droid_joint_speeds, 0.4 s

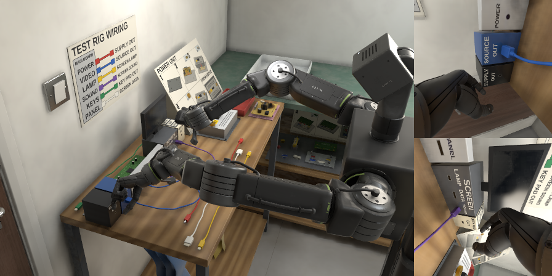R joints 106 18 -128 70 53 -78 52, 684 -258 109, -1 -77 -64, 100 -7 7, 14, tips 13 21 104, 13 58 106, 5 36 62, -9 34 56, -18 33 49. L joints 100 16 -123 68 46 -76 50, 696 214 84, 9 76 -64, -100 6 -7, 14, tips 13 -21 104, 13 -58 106, 5 -37 63, -8 -34 55, -18 -33 50. Torso joints 633. Base. Camera 163 929 851, 30 -80 -53, -93 -36 1

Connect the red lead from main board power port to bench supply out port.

[0.03, 0.03, 0.00, 0.07, -0.01, -0.02, 0.03, 0.83, 0.000, 0.000, 0.000, 0.000, 0.000, 0.000, 0.000, 0.000, 0.000, 0.000, 0.000, 0.000, 0.000, 0.000, 0.000, 0.03, 0.01, 0.00, 0.06, -0.01, -0.04, 0.03, 0.83, 0.000, 0.000, 0.000, 0.000, 0.000, 0.000, 0.000, 0.000, 0.000, 0.000, 0.000, 0.000, 0.000, 0.000, 0.000, 0.000, -0.074, -0.050, 0.000]
